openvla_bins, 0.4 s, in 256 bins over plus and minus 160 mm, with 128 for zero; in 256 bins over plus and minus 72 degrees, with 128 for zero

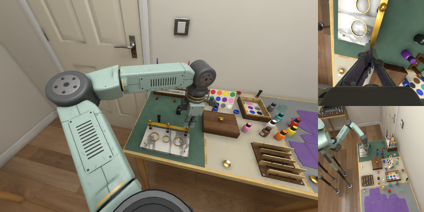R 132 79 565, 0 74 68, -3 -68 74, 0. Base. Camera 547, 0 -73 -68

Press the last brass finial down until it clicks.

128 139 131 128 128 128 0 128 128 128
